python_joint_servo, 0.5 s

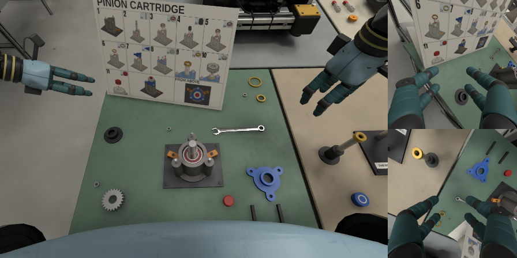R joints 89 77 -71 125 100 -105 -70, 372 -290 216, 0 0 -100, -50 86 0, 47, tips 19 -32 131, 19 32 130, -19 31 131, -19 -31 131. L joints 85 81 -95 97 -49 55 -124, 504 303 137, 30 -66 -68, -61 -69 40, 48, tips 19 32 131, 19 -32 131, -19 -32 131, -19 32 131. Torso joints 659. Base. Camera 119 -1 541, 49 -1 -87, -3 -100 0
right.servo_j([1.551, 1.338, -1.235, 2.187, 1.753, -1.826, -1.226])
right.gripper.move(0.047)
right.move_thumb(0.019, -0.032, 0.131)
right.move_index(0.019, 0.032, 0.130)
right.move_middle(-0.019, 0.031, 0.131)
right.move_ring(-0.019, -0.031, 0.131)
left.servo_j([1.487, 1.418, -1.653, 1.689, -0.854, 0.955, -2.167])
left.gripper.move(0.048)
left.move_thumb(0.019, 0.032, 0.131)
left.move_index(0.019, -0.032, 0.131)
left.move_middle(-0.019, -0.032, 0.131)
left.move_ring(-0.019, 0.032, 0.131)
torso.move(0.659)
base.move(0.000, 0.000, 0.000)

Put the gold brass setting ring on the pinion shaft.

right.servo_j([1.550, 1.339, -1.236, 2.187, 1.753, -1.825, -1.227])
right.gripper.move(0.048)
right.move_middle(-0.019, 0.032, 0.131)
left.servo_j([1.157, 0.997, -1.577, 0.964, -0.136, 1.048, -2.921])
left.gripper.move(0.049)
left.move_index(0.019, -0.033, 0.131)
left.move_ring(-0.019, 0.033, 0.131)
